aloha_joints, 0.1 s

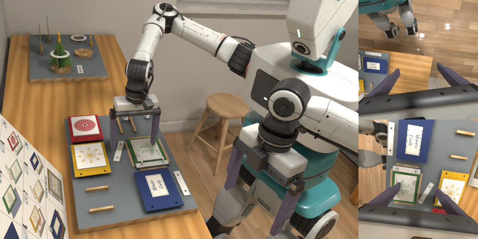R joints 116 62 -123 114 -83 76 -27, 410 -302 86, 0 0 -100, 96 -26 0, 120. L joints 121 44 -97 108 -64 97 -116, 400 183 259, 0 0 -100, 0 100 0, 128. Torso joints 328. Base. Camera 872 478 792, -53 -65 -55, -82 56 12
[2.114, 0.767, -1.695, 1.882, -1.123, 1.694, -2.023, 1.00, 2.023, 1.081, -2.145, 1.995, -1.446, 1.331, -0.465, 0.94, 0.328, 0.000, 0.000, 0.000]

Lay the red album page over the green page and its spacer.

[2.113, 0.767, -1.695, 1.882, -1.124, 1.693, -2.022, 1.00, 2.004, 1.116, -2.146, 1.851, -1.442, 1.346, -0.635, 0.94, 0.328, 0.000, 0.000, 0.000]
